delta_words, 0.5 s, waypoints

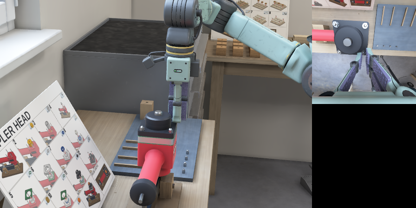R 62 427 1101, 0 100 0, 11 0 99, 10. Base. Camera 628, 1 34 94, 100 -3 0

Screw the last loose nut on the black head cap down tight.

R left 2 away 5 ccw 39 open 15 B500500500
